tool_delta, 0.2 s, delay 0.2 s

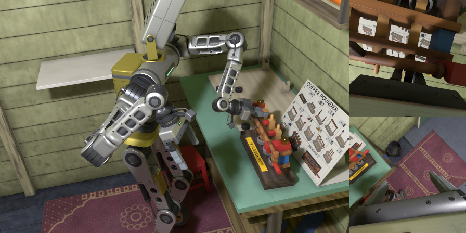R -9 740 879, 40 91 -14, -32 0 -95, 110. L 327 949 1373, 93 34 13, -13 -1 99, 23. Base. Camera 1162, -4 57 82, 100 7 0

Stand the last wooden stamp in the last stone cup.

R500500500500500500500 L500500500500500500515 B500500500
